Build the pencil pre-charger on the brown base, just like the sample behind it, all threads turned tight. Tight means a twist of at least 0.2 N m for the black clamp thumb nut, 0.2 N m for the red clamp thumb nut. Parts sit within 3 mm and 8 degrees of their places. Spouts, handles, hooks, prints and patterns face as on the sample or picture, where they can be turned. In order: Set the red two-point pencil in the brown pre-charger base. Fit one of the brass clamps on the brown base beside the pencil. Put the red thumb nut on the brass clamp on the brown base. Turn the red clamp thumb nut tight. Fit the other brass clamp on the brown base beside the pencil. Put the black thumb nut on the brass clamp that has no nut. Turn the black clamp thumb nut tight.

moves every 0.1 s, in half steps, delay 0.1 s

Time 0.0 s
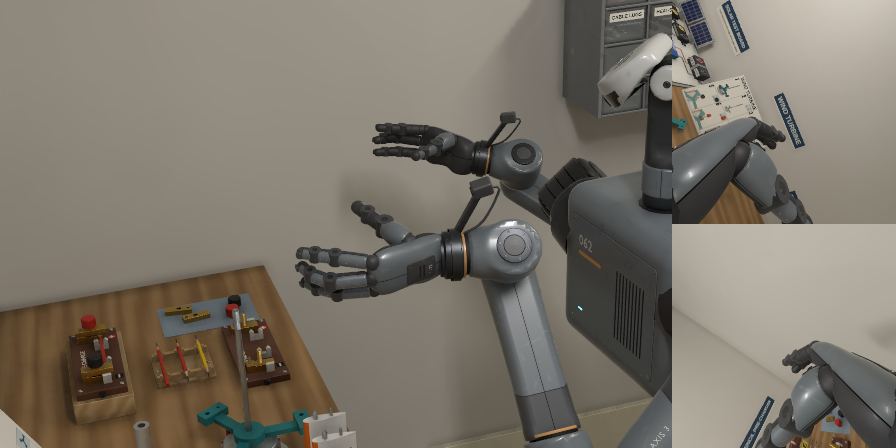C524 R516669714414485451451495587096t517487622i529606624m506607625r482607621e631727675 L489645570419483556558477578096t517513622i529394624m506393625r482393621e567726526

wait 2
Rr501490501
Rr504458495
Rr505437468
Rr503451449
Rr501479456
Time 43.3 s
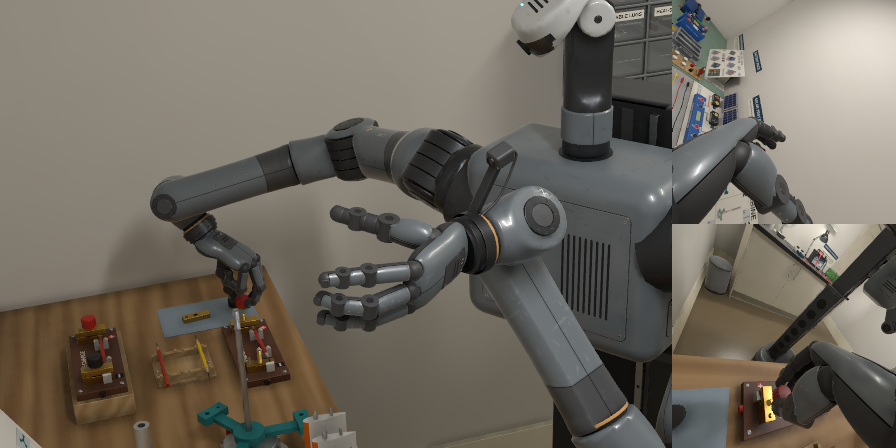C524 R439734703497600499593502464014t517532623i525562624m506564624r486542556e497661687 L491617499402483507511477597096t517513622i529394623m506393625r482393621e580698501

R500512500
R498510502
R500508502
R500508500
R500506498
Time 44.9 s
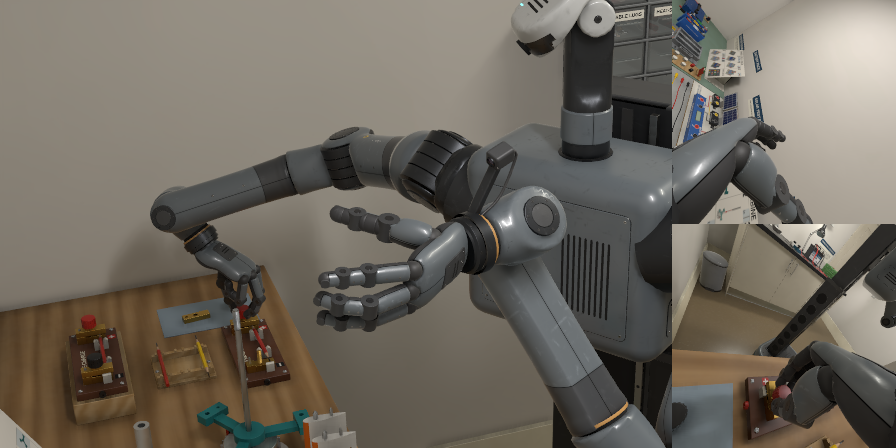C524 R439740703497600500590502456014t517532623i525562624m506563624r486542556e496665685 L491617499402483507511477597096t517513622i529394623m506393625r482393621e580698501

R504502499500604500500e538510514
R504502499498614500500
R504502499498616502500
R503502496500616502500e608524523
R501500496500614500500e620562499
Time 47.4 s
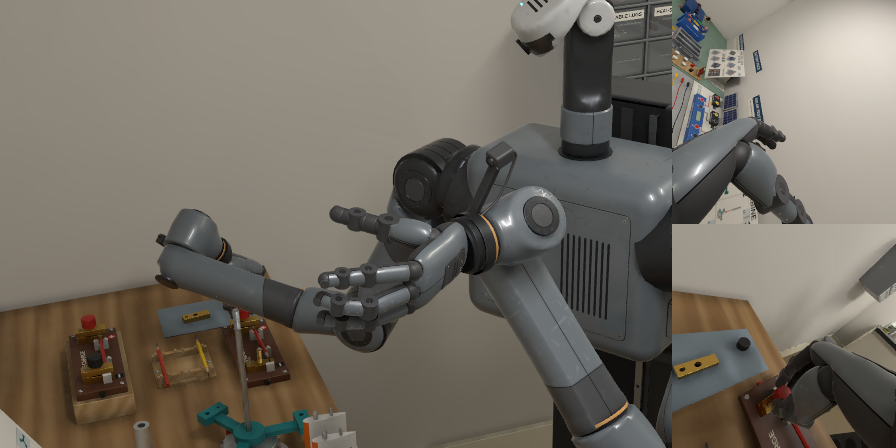C524 R440741703499600499574502567014t516532623i525561624m506563624r486542556e495712637 L491617499402484507511477597096t517513622i529394623m506393625r482393621e580698501

hold
hold
Ri499493498m500492497
Rt501508498i500496499m500496499
R500496500t500499500i500499500m500499500e493498491
Ri500501500m500501500e492498489
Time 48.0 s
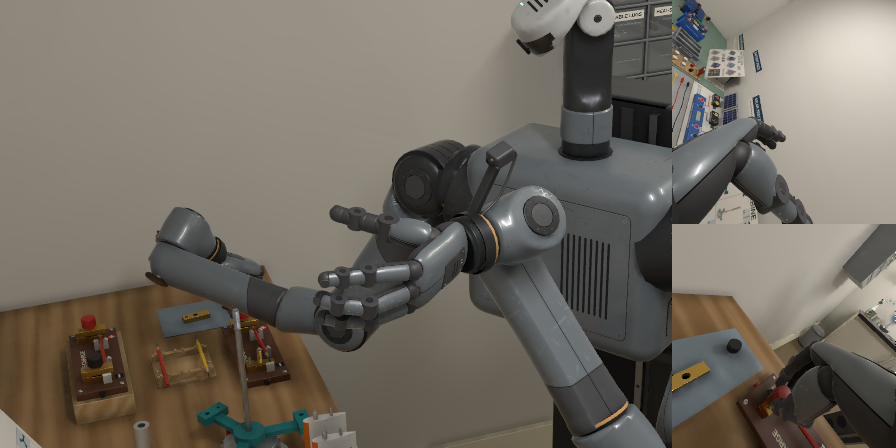C524 R440741703499600499580501560015t517532623i525562624m506564625r486542556e491711635 L491617499402483507511477597096t517513622i529394623m506393625r482393621e580698501

R500498498500496500500t500499500i500502500m500502500
R502498498500474500500t500499500i500502500m500502500
R504496501500446500500t500497500i500503500m500503500
R504496499500416502500t500493500i501506500m500506500r500499504
R502498498500396502500m500504500r500499505
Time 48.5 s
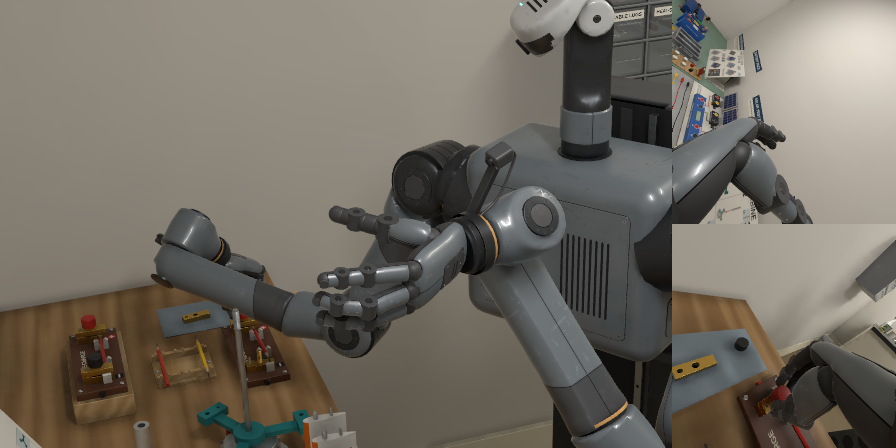C524 R440741703500600499566501575021t517528624i525565625m506567625r486542556e496714634 L491617499402484507511477597096t517513622i529394623m506393625r482393621e580698501

R502500498500388500500r500500506e615526518
R500500498502386500500t500499500r500499505
R500500498500384502500r500499505
R500500498500384502500
R502500500500384502500e593476563
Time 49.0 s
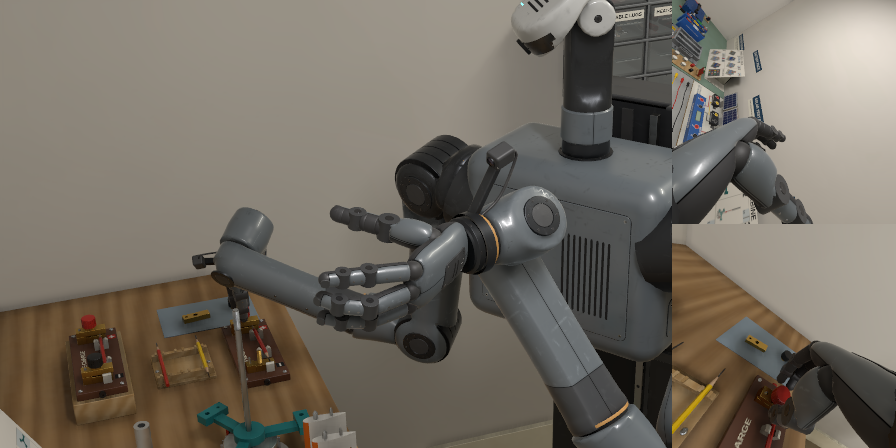C524 R440740702500600499469501595032t516523624i526570625m506571625r487541565e524719639 L491617499402483507511477597096t517513622i529394623m506393625r482393621e580698501

R502500500500384502500
R502500500500386502500
R502500500498386502500
R502500502498384500500e511436597
R502498502498384502500
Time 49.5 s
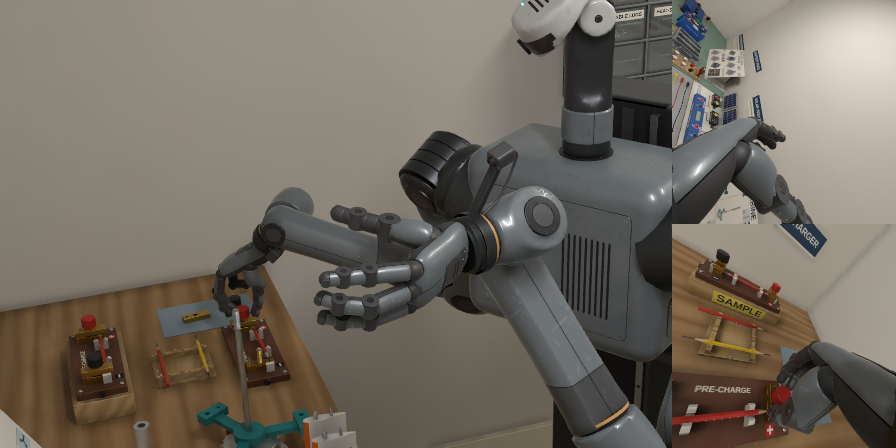C524 R441740702500600501401500517032t516523624i526570625m506571625r487541566e543708660 L491617499402483507511477597096t517513622i529394623m506393625r482393621e580698501

R500498502498384502500e453440578
R500498502500384500500
R500498502500384500500
R500498502498384500500
R500498502498386498500
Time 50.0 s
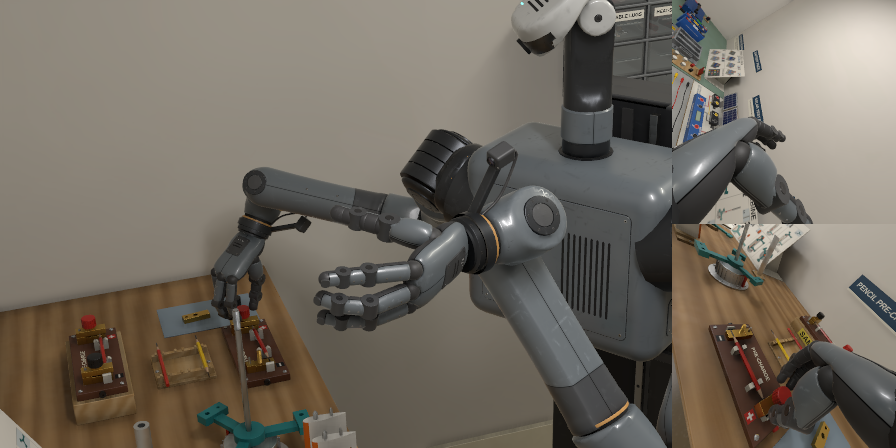C524 R440740702498600501440500420032t516523624i526570625m506571625r487541566e530692680 L491617499402483507511477597096t517513622i529394623m506393625r482393621e580698501

R498498502500384498500e397434524
R500496502500384498500e403418521
R501496504500386498500e411416512
R501498504500386498500e425426500
R500498502500390500500e442442497
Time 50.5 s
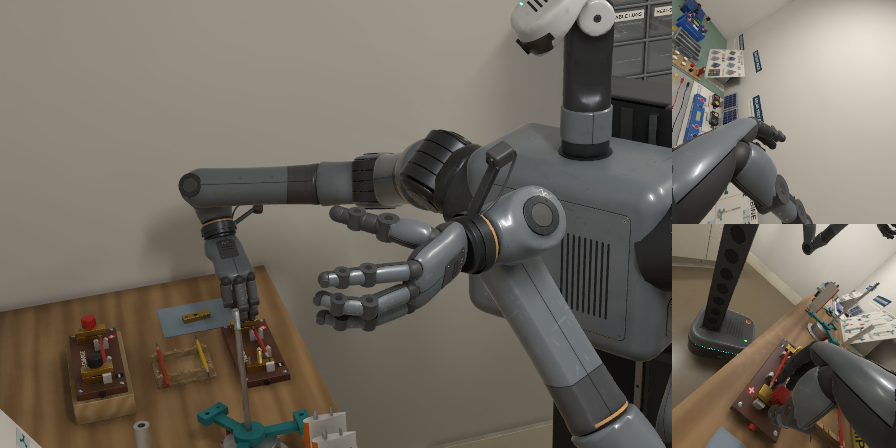C524 R440740702497600500543501410032t516523624i526570625m506571625r487541566e504673686 L491617499402483507511477597096t517513622i529394623m506393625r482393621e580698501

R500496502500408500500e464454498
R500498500500430500500
R500500500500462500500
R500500500500488500500
hold
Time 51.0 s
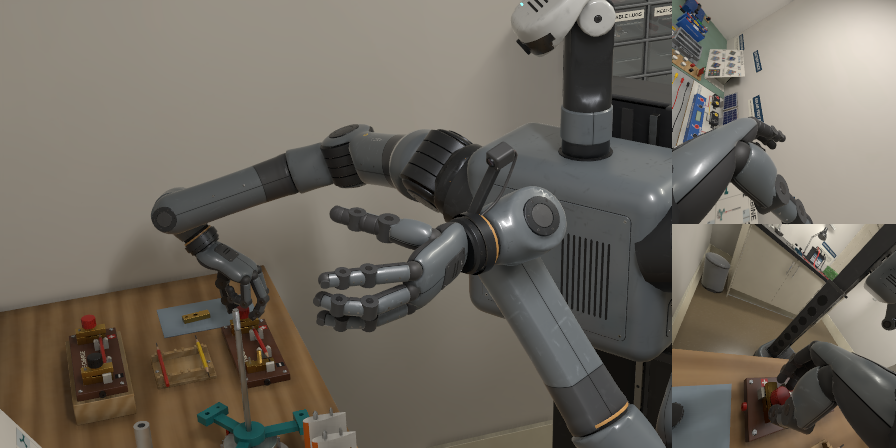C524 R440740702498600499593502463032t516523624i526570625m506571625r487541566e496663686 L491617499402483507511477597096t517513622i529394623m506393625r482393621e580698501

hold
Rt500503500i500498500m500496500
Rt500506500i500495500m500494500
Rm500494500
Rt500505500i500495500m500494500
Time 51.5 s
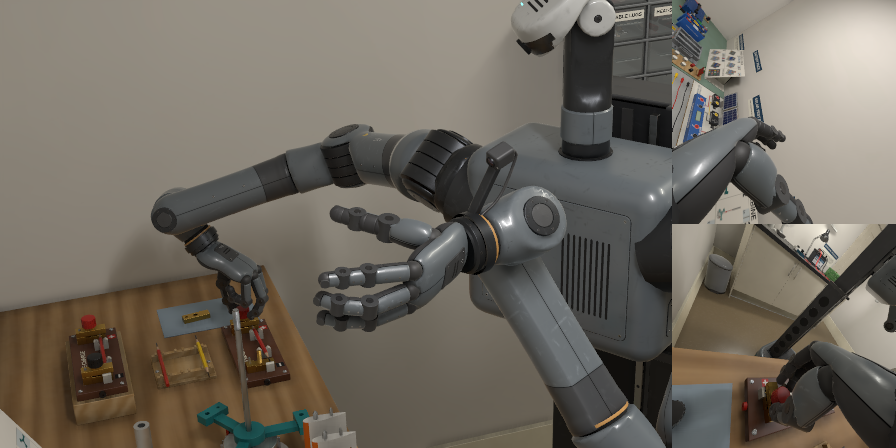C524 R440740702498600499593502464024t516526624i525567625m506566625r487541566e496663686 L491617499402483507511477597096t517513622i529394623m506393625r482393621e580698501

Rt500499500i500495500m500494500
Ri500495500m500494500
Ri500495500m500499499
Ri500495500
Rt501510498i500497499m500494498
Rt503525493i499490496m500487495r500500498
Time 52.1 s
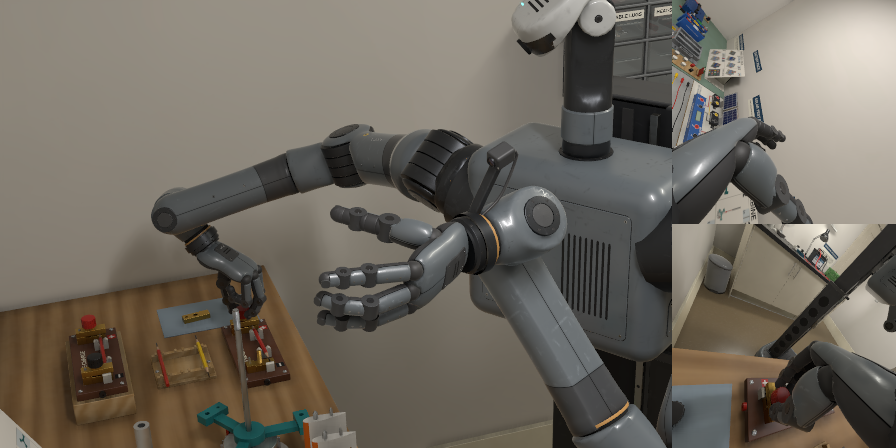C524 R440740702498600499593502463019t516525624i525561625m506561625r487541566e496663686 L491617499402483507511477597096t517513622i529394623m506393625r482393621e580698501

R500500500500504500500t504532489i499485494m500484493r500500497
R500500500500526500500t503530489r500500497
R498500500500554500500t503530488i499485494m500484492r500500497
R500500500500584502500r500500497
R500500498500604502500t504531487i499484493m500482491r500500497e540508516
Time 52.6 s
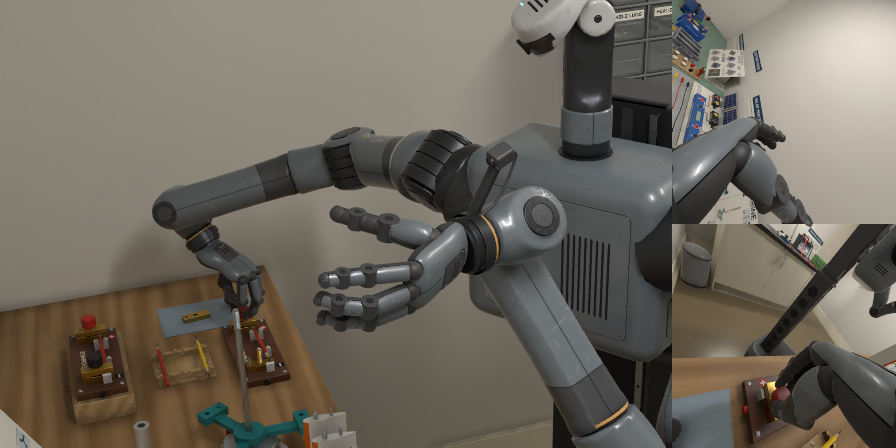C524 R440740702498600499584501445015t516529624i525560625m506560625r487541563e496665685 L491617499402483507511477597096t517513622i529394623m506393625r482393621e580698501

R500500498500612500500t505535485i498481492m500481490r500500497
R500500500500616500500t505538482i498480491m500479489
R498500498498616502500t506540481i498479491m500478489r500501498e602534518
R496500497498614502500m500478488r500501498e616570496
R496498497500614502500e619588474
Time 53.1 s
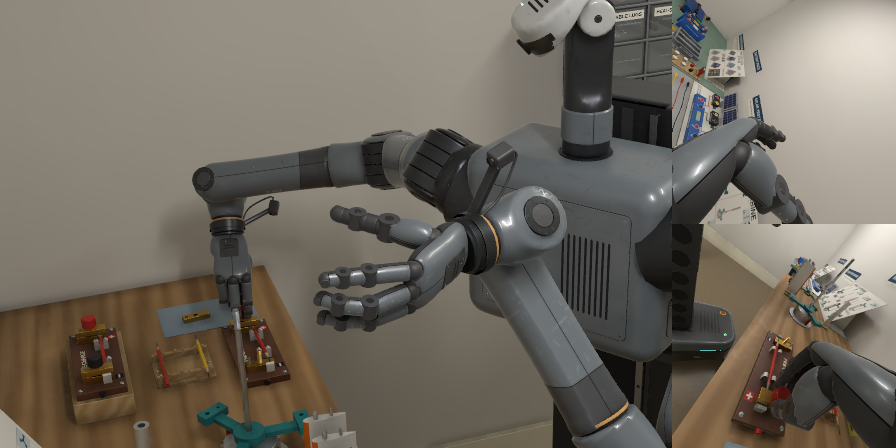C524 R440740702498600500495500400014t516529623i525559624m506559625r487541558e515669691 L491617499402483507511477597096t517513622i529394623m506393625r482393621e580698501

R496498499500616502500e612588457
R496498499500616502500r500501499e601568451
R498498500500616500500
R498498500498614500500e571542450
R498496500498614502500
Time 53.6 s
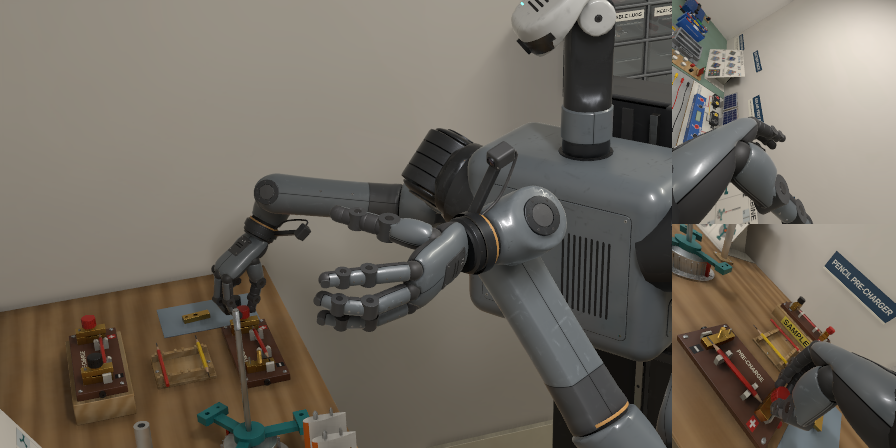C524 R440740703499600501409499458014t516529624i525560625m506559625r486542556e543688681 L491617499402483507511477597096t517513622i529394623m506393625r482393621e580698501

R498496500500608502500
R498496500500600502500
R498496500500602500500
R498496500500610498500
R500496500500614498500e425554439
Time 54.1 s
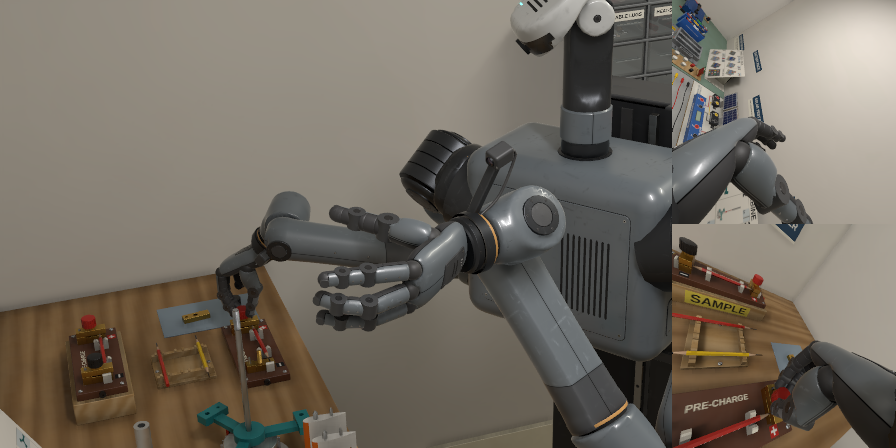C524 R440740703498600500416499554014t516529623i525559624m506559625r486543556e547705663 L491617500402484507511477597096t517513622i529394623m506393625r482393621e580698501

R500496500500616500500
R500496502498616500500
R500496502498616498500
R500496500498618498500
R502498500498616498500
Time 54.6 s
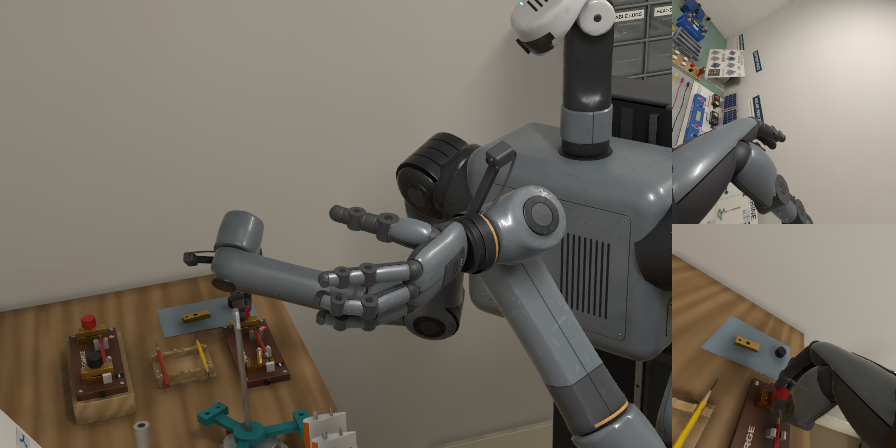C524 R440741703497600499508501600014t516529624i525558624m506559625r486543556e522716648 L491617499402483507511477597096t517513622i529394623m506393625r482393621e580698501

R502498500498602498500i499482492m500477487e375480456
R500498498498582498500e388474454
R501498496498552498500e424478468
hold
hold
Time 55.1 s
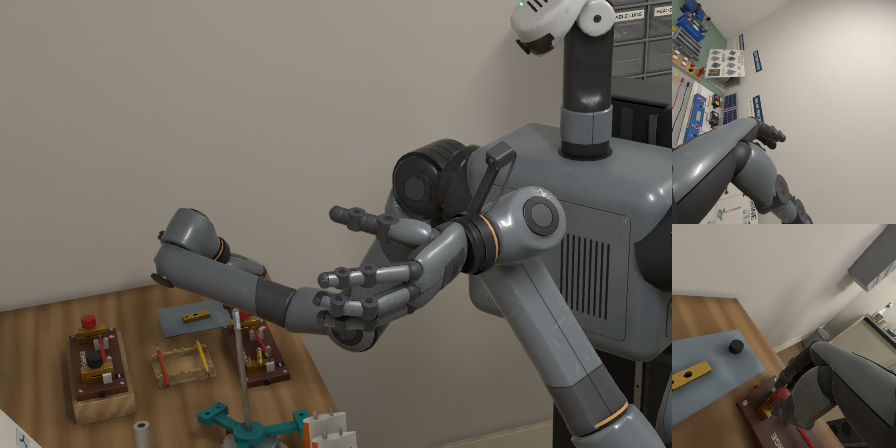C524 R441742703498600500579501561013t516529624i525558624m506559625r486543556e494712637 L491617499402484507511477597096t517513622i529394623m506393625r482393621e580698501

R499498496498500500500
Rt505536485i499485494m500480489
Rt502518494i499492497m500490495
R498496498t500499500i500499500m500499500e491496493
Ri500501500m500501500e489496490
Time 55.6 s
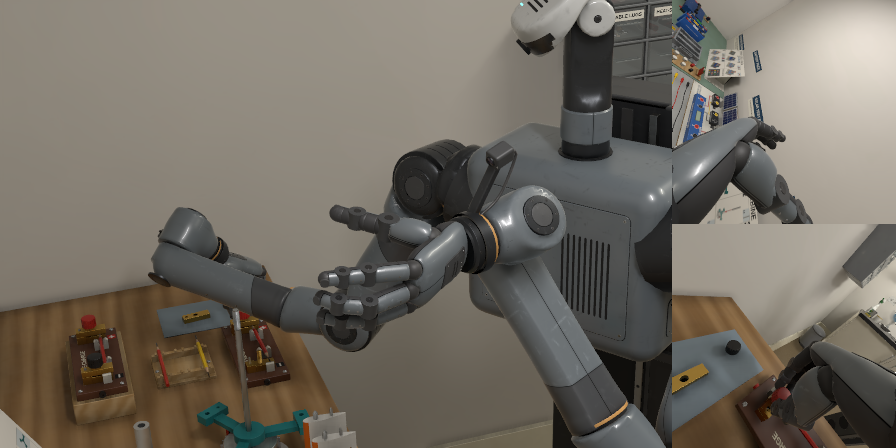C524 R441741703499600500580501560015t516528624i525559625m506560625r486543556e493712636 L491617500402483507511477597096t517513622i529394623m506393625r482393621e580698501

R499498496498500500500t500499500i500501500m500501500
R499498496498484500500t500499499i500501499m500501499
R498498498498458500500t500497499i500502499m500502499
R500498498500428500500t500493500i501508499m500509499r500499504
R500498498502402500500t501496501i501509500m500510499r500499505
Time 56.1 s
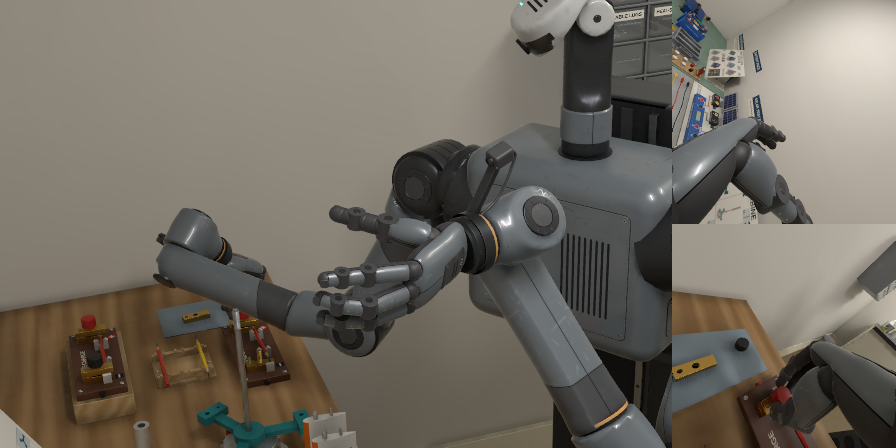C524 R440741703499600499566502576023t516525623i525564624m506564625r486543557e495713635 L491617499402483507511477597096t517513622i529394623m506393625r482393621e580698501

R500500498500388500500i501507500m500507499r500499505
R502500498500386500500t500501500i500502500m500501500r500499505e617516527
R502500500502384500500r500499505
R502500500500384500500t500501500
R502500498500386500500m500499500r500500502
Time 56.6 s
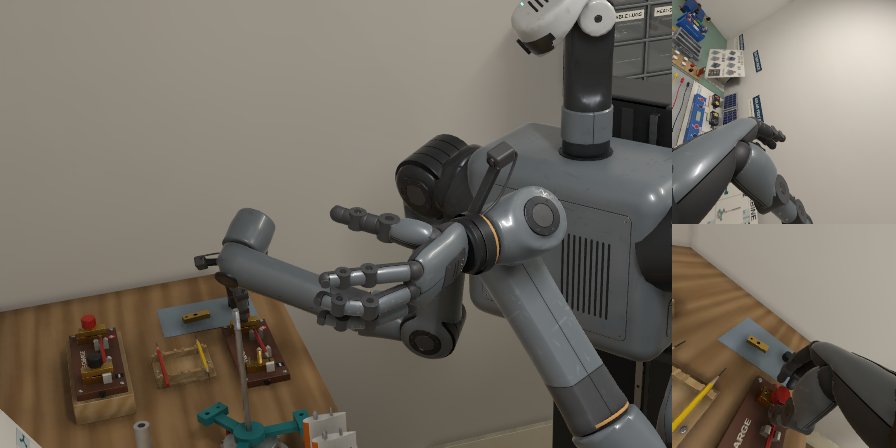C524 R440741703500600500467500594033t517522624i526571624m506572624r487540565e524719640 L491617499402483507511477597096t517513622i529394623m506393625r482393621e580698501

R502500498500384502500
R502500500500386502500
R502500502500386502500
R502500502498384500500
R502500502498384500500e493430596
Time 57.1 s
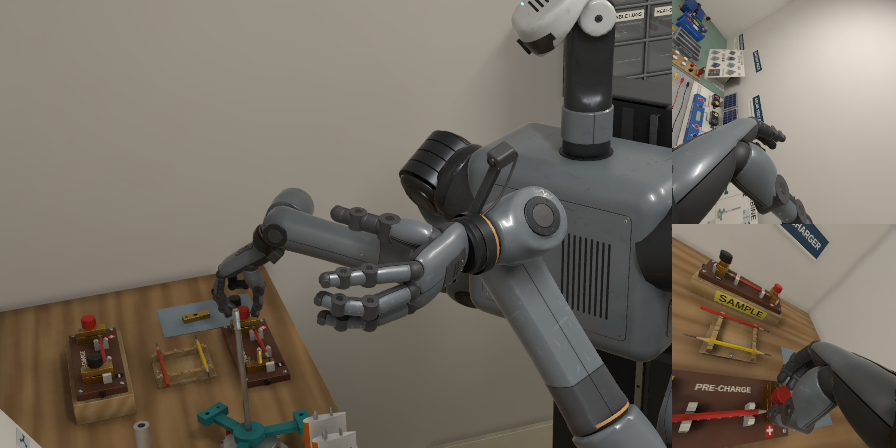C524 R440741702499600501401499515032t517523624i526571624m506571624r487541566e544708659 L491617499402483507511477597096t517513622i529394623m506393625r482393621e580698501

R501500504498384500500
R500498502498384500500e434444569
R500496502498384500500
R500498502498384500500
R500498502500384500500
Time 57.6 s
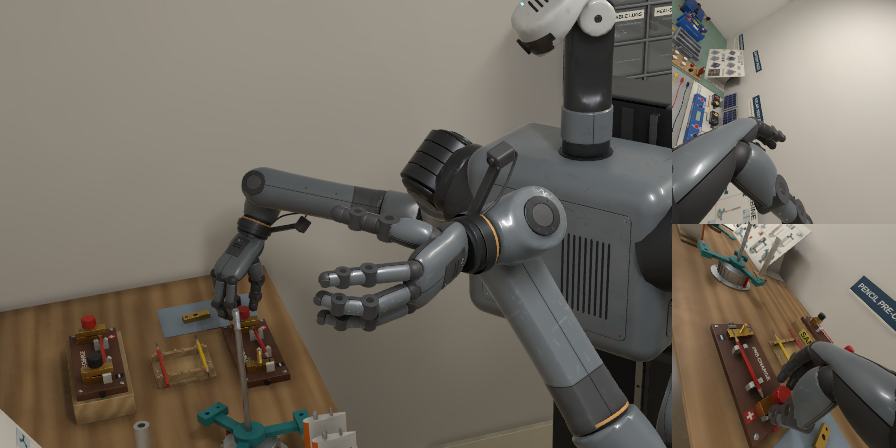C524 R440740703498600501441500419032t517523624i526571624m506571624r487541566e532692680 L491617499402483507511477597096t517513622i529394623m506393625r482393621e580698501

R500496502500386500500
R500496502500384498500e396434516
R500496502501384496500e404416515
R501496504501386496500e416420505
R499496504500386498500e434434496
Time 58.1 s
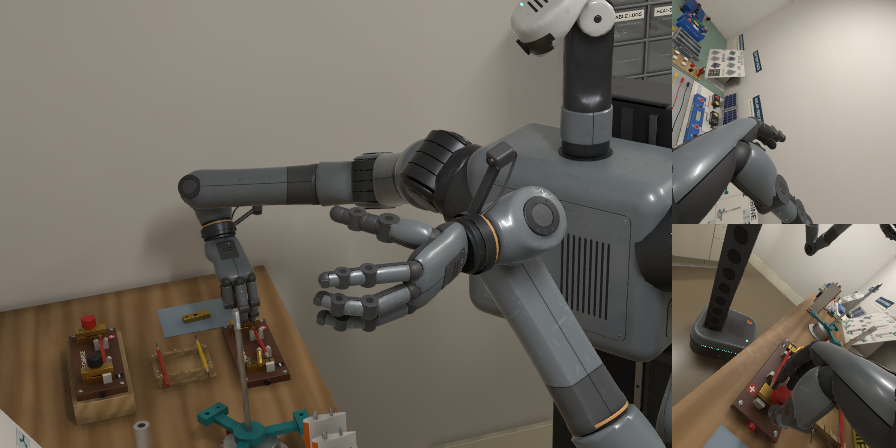C524 R440741702497600500545501411032t517523624i526571624m506571624r487541566e506675686 L491617499402483507511477597096t517513622i529394623m506393625r482393621e580698501

R499496504500400500500
R500498502500420500500e484476497
R500500500500450500500
hold
R500498500500496500500
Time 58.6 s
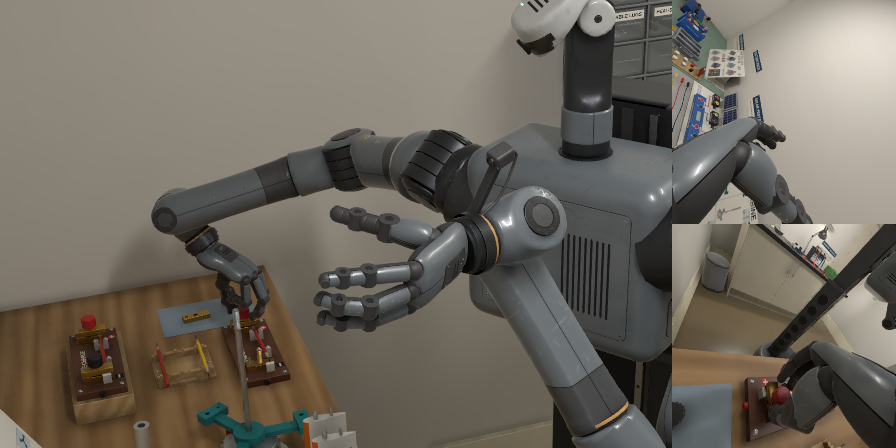C524 R440740702498600499593502463032t517523624i526571624m506571624r487541566e496665685 L491617499402483507511477597096t517513622i529394623m506393625r482393621e580698501

hold
Rt500501500i500501500
R500500500t500505500i500497500m500495500
Rt500505500
Rt500505500i500496500m500495500
Rt500505500i500497500m500495500
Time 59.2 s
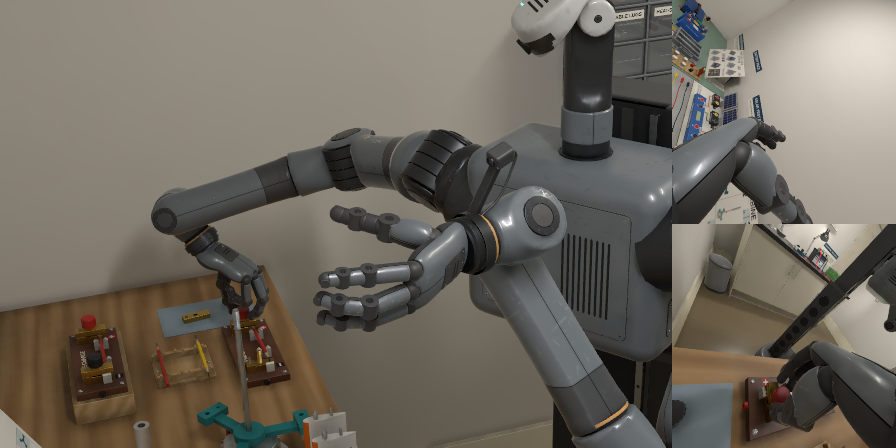C524 R440740702498600499593502463025t517526624i526569624m506567624r487541566e496665686 L491617499402483507511477597096t517513622i529394623m506393625r482393621e580698501

Rt500500499i500496500m500495500
Rm500495500
Rt500499500i500496501m500501500
Ri500496500
Ri500495500
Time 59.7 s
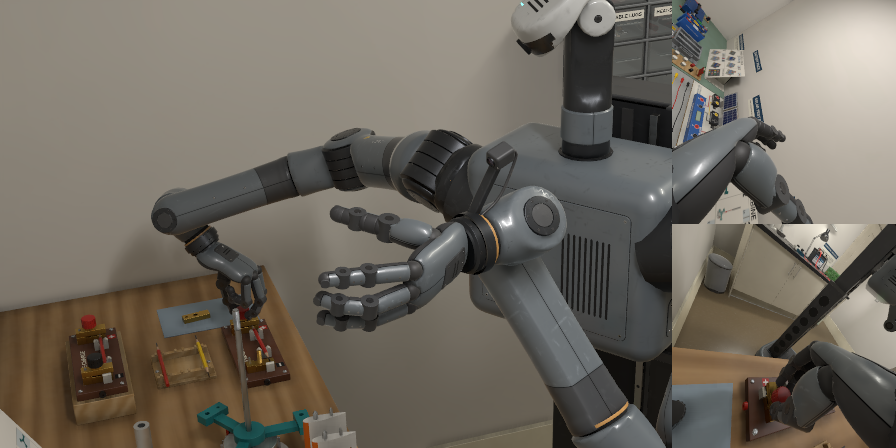C524 R440740702498600499593502463021t517527623i525564625m506563625r487541566e496665686 L491617499402483507511477597096t517513622i529394623m506393625r482393621e580698501

Ri499494500
Rt500502500i500499500m500499500
Rt501515496i500494497m500493497r500500499
Rt502522493i499491496m500490496r500500497
Rt502520494
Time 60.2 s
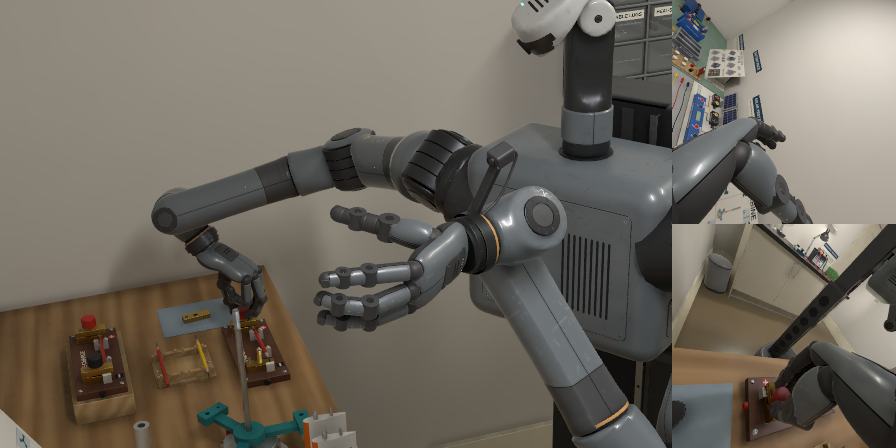C524 R440740703497600499593502463017t517528624i525560625m506563624r487541566e496665686 L491617499402483507511477597096t517513622i529394623m506393625r482393621e580698501

R500498498502516500500t502522492i499489496m500490496r500500497
R500498498502542500500t503526490i499487495m500488495r500500497
R500498498500572502500t503528489m500487494r500500497
R500498498498598502500r500500497
R501498496498612502500r500500497e549508520
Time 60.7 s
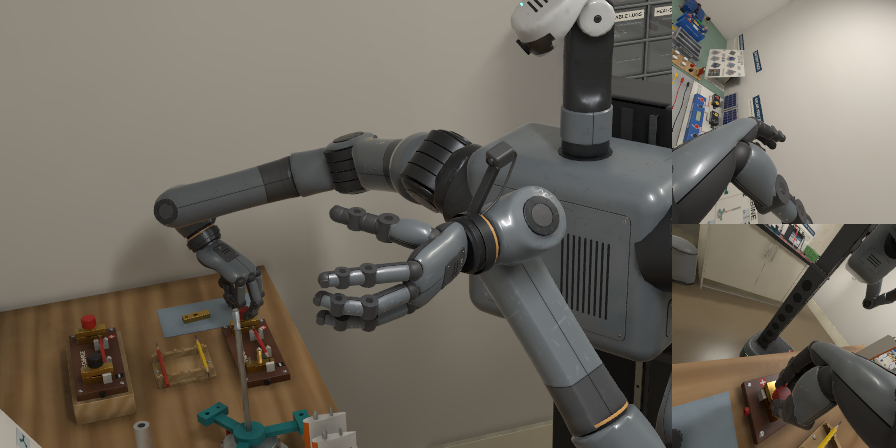C524 R440741703498600500578502437014t517531623i525559624m506562624r487541561e498667686 L491617499402483507511477597096t517513622i529394623m506393625r482393621e580698501

R501498496500614500500t504531487i499484494m500485493
R499498496500614500500t505534484i499482492m500483492r500501498
R496498497500614502500t506538482i498481492m500482491e610548507
R496498497500614502500t505534484i499483492m500484492r500501499e618578484
R494496497500616502500t505537481i498481491m500482491r500501499e613586463
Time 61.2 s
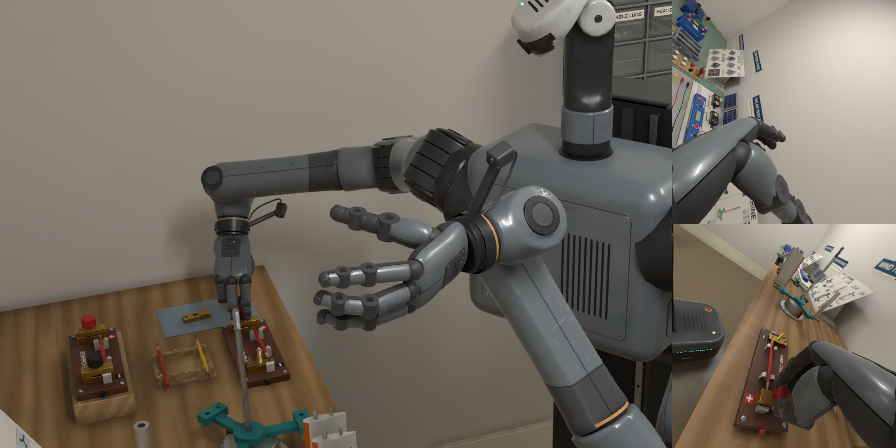C524 R440740702498600500482500402013t517531623i525559624m506562624r487541557e519673690 L491617500402483507511477597096t517513622i529394623m506393625r482393621e580698501

R494496499500616502500r500501499e604570456
R494496499500614502500e591560450
R494494499500608502500t505537482e568562440
R494494499500602502500
R494494499500600500500
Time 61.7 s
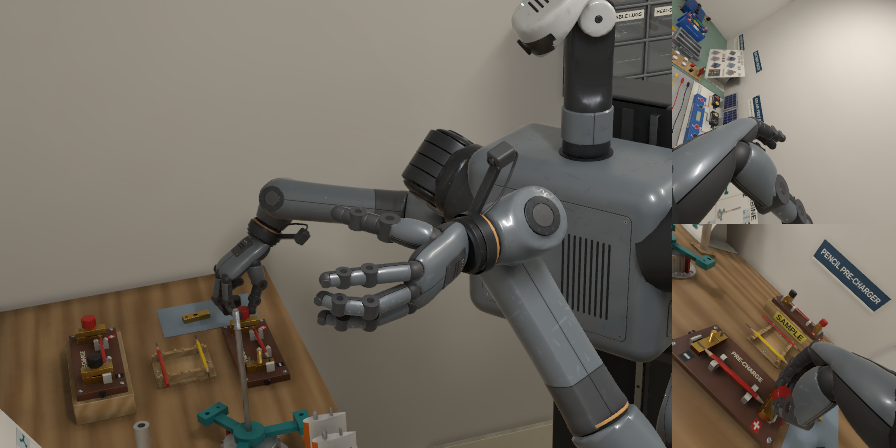C524 R440741703498600500405498469013t517531623i525559624m506562624r486543556e545692678 L491617499402483507511477597096t517513622i529394623m506393625r482393621e580698501

R494494499500606500500
R494494501502612500500
R494494501502614500500
R496494501500614498500
R496494501500616498500
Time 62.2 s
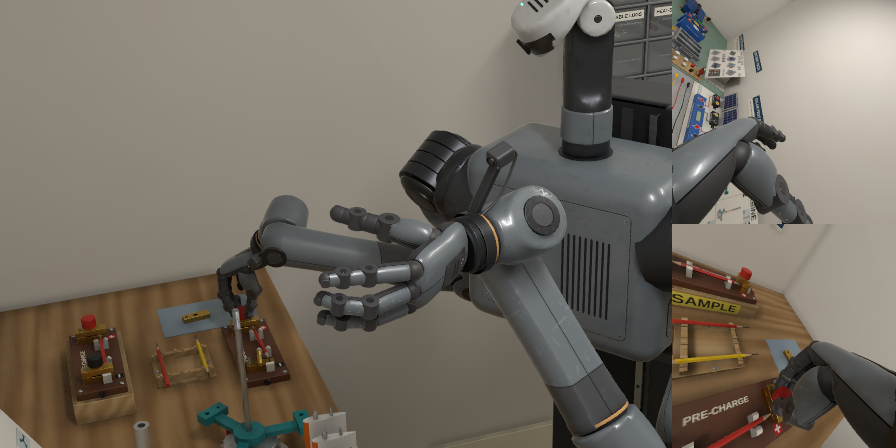C524 R440741703498600499423499564013t516531623i525559624m506562624r486543556e544709658 L491617499402483507511477597096t517513622i529394623m506393625r482393621e580698501

R497494504500616498500
R498494502500614498500
R500494502501612496500
R500494502501614496500
R502494502500610498500e370478463
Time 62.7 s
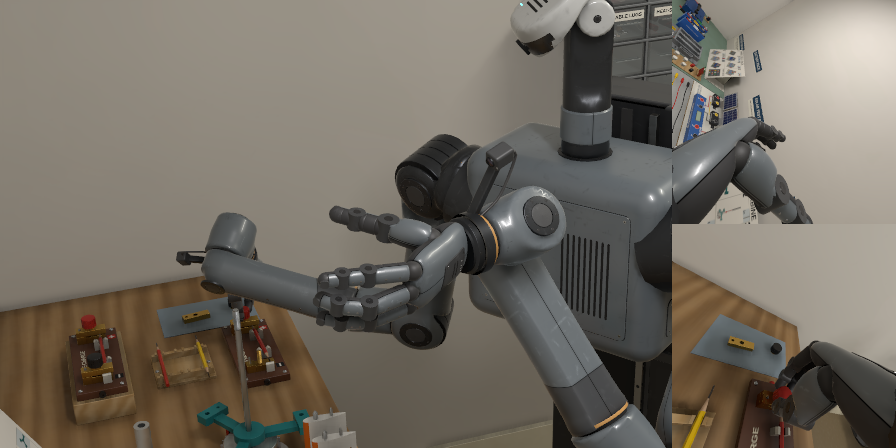C524 R440742703497600499520501598013t516531623i525559624m506562624r486543556e517717644 L491617499402484507511477597096t517513622i529394623m506393625r482393621e580698501

R502494500498592498500e382472455
R502496498498568498500i499482493e403468458
R502496498498534498500
R502496498500510498500t506534484i499484493m500483492
Rt505528489i499487495m500486494
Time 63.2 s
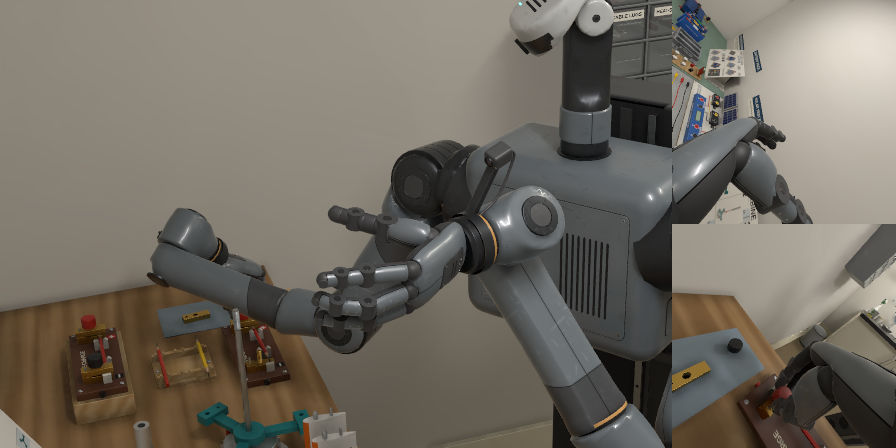C524 R440742703499600499580502560013t516531623i525559624m506562624r486543556e491711634 L490617499402484507511477597096t517513622i529394623m506393625r482393621e580698501

Rt506531487i499486494m500485493
Rt504524491i499489496m500489495
R500494498t500507498i500497499m500497499e493500491
Rt499500500i500501500m500501500e492498489
R500494498t499499500i500501500m500501500
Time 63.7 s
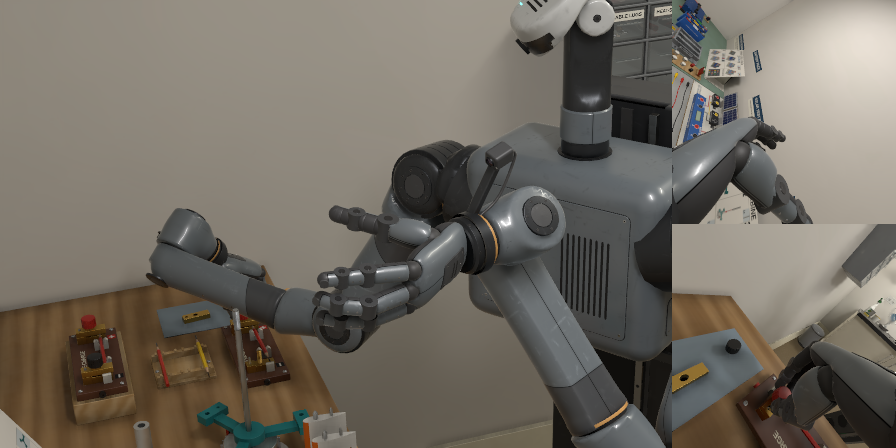C524 R440742703499600499581501559015t517530623i525559624m506562624r486543556e490711634 L491617500402484507511477597096t517513622i529394623m506393625r482393621e580698501

R500496498500494500500t500499500i500501500m500501500
R500496498500470500500t500499499i500502499m500502499
R500498498500442500500t500495500i501507500m500506500r500499502
R500498498500414500500t500493500i501510500m500508500r500499505
R500500498500394500500t500496500i501507500m500505500r500499505
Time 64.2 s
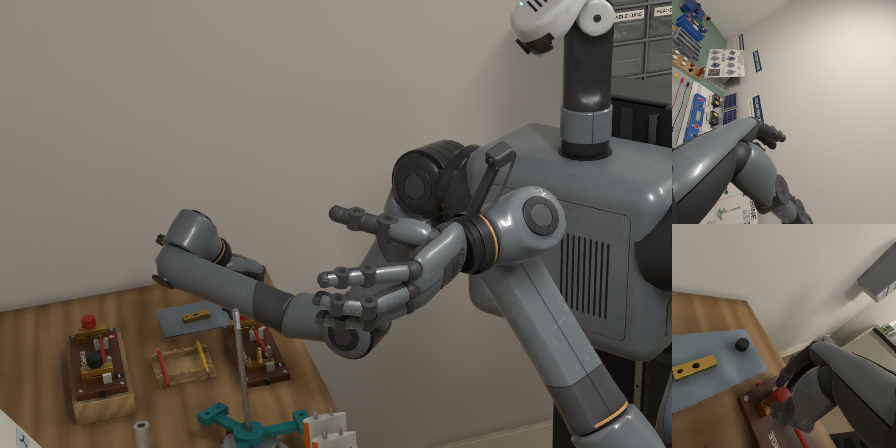C524 R440741703499600499565501576023t516526623i525564624m506567624r486542557e495714632 L491617499402483507511477597096t517513622i529394623m506393625r482393621e580698501

R500500498500386500500i500503500m500501500r500499506
R502500498500386502500r500499505
R502500498500384502500r500499504e609504538
R500500498500384500500
R502500498500384500500r500500501
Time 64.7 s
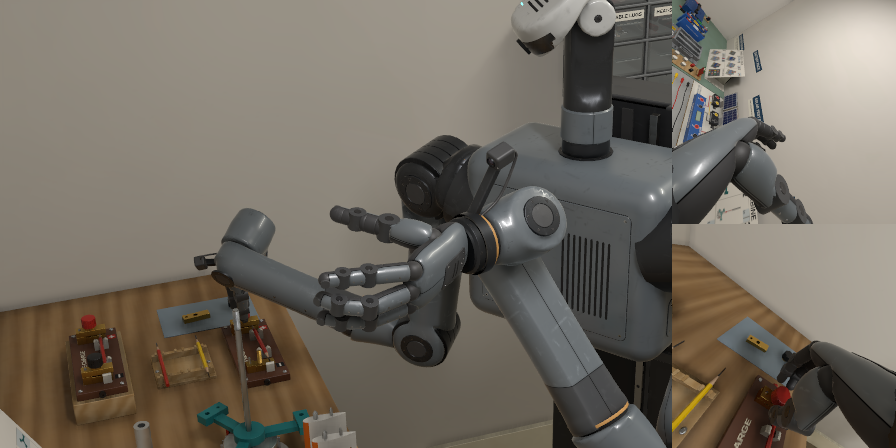C524 R440741703500600500467500594032t516522623i526571624m506571624r487540565e524719637 L491617499402483507511477597096t517513622i529394623m506393625r482393621e580698501

R502500498500384502500
R502500500500384502500
R502498502498386502500
R502500502498386502500e511436599
R500500502498384500500
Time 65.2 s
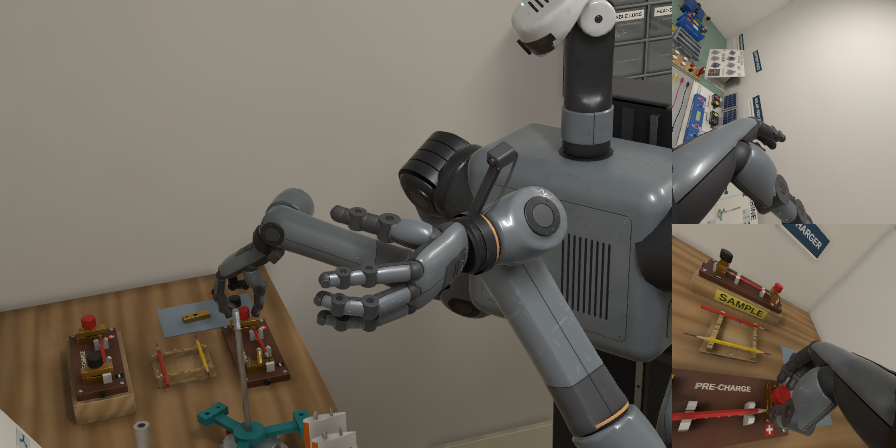C524 R441741703500600501401499515032t516522623i526571624m506571624r487540566e542709659 L491617499402483507511477597096t517513622i529394623m506393625r482393621e580698501

R500500500498384500500e453440582
R500498500498384500500
R500498502498384500500
R500498502498384500500
R500498502500384500500
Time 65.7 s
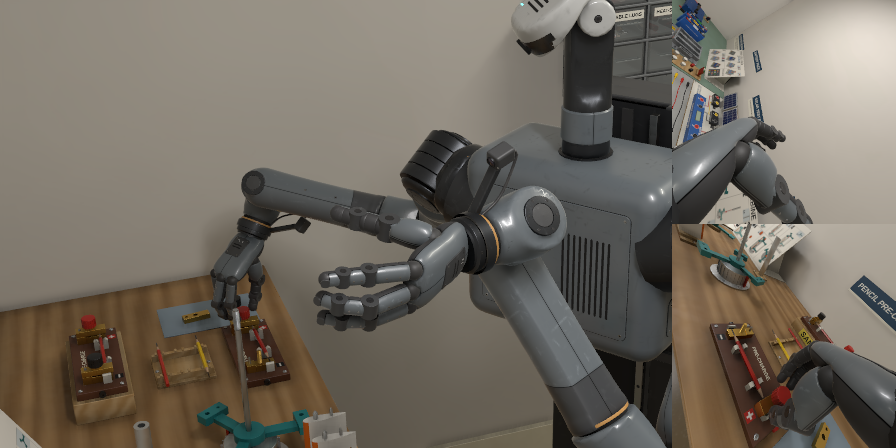C524 R440741702498600501441500419032t516522623i526571624m506571624r487540566e529693679 L491617499402483507511477597096t517513622i529394623m506393625r482393621e580698501

R500496502500386498500e401432525
R500498500500386498500e405412525
R500498502500386498500e413408514
R501496504502386498500e427424503
R501496504502390498500e448444496
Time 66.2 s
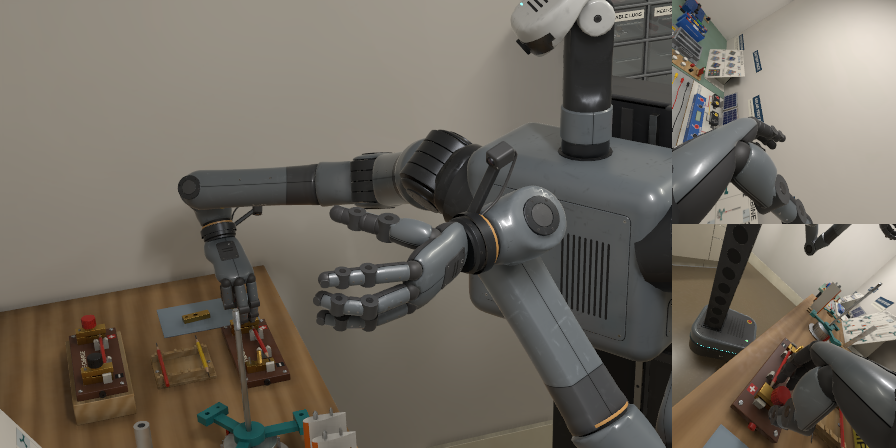C524 R440741702497600500545501410032t516522623i526571624m506571624r487540566e504673686 L491617499402483507511477597096t517513622i529394623m506393625r482393621e580698501

R500498502500410500500
R500500502500436500500
R500500500500466500500e494488501
hold
hold
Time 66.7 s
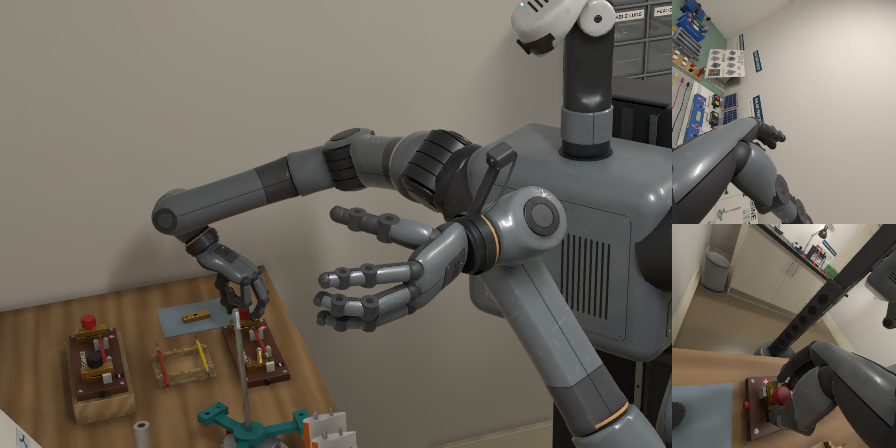C524 R440741702497600500593502463032t516522623i526571624m506571624r487540566e496664686 L491617499402483507511477597096t517513622i529394623m506393625r482393621e580698501

R500500500500500500500
Rt501504500i500496500m500496500
hold
Ri500496500m500496500
Rt500503500i500496500m500496500
